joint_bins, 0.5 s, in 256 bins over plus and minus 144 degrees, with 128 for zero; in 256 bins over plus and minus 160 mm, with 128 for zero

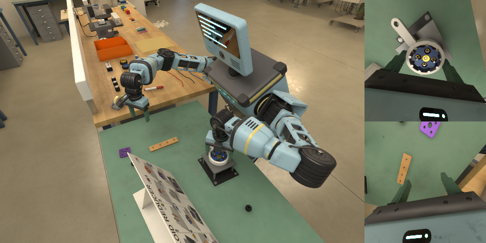R joints 142 13 -99 60 -71 96 9, 618 -93 167, 0 0 -100, 61 -80 0, 76. L joints 148 60 -102 134 108 -90 114, 367 243 96, -1 0 -100, -67 74 1, 89. Torso joints 338. Base. Camera 714 683 809, -28 -68 -68, -90 42 -5

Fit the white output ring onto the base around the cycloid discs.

128 128 128 128 128 128 128 177 127 128 127 129 126 129 128 183 128 128 128 128
